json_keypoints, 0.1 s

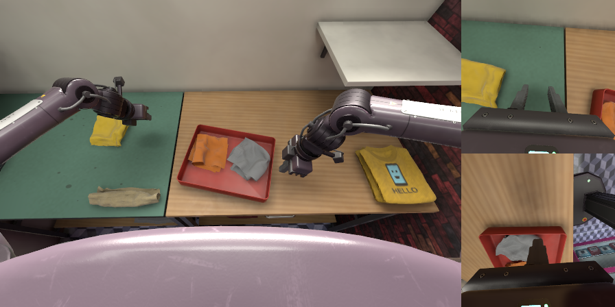R 388 -174 127, 3 23 -97, -99 13 0, 0. L 609 346 127, 51 2 -86, 0 -100 -2, 40. Base. Head 0 60. Camera 123 1 683, 50 0 -86, 0 -100 0
{"right": {"points": [384.5, -201.9, 243.8, 398.0, -175.1, 127.1, 378.1, -172.5, 127.2]}, "left": {"points": [547.8, 344.4, 230.4, 609.3, 316.3, 126.9, 609.2, 376.3, 127.9]}, "base": [0.0, 0.0, 0.000], "head": [0.002, 1.040]}

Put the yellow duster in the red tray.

{"right": {"points": [384.7, -209.6, 244.2, 399.0, -183.4, 127.4, 377.0, -180.6, 127.5]}, "left": {"points": [560.3, 362.8, 224.4, 625.3, 345.2, 120.6, 616.1, 404.5, 122.2]}, "base": [0.0, -0.2, -0.001], "head": [0.004, 1.040]}
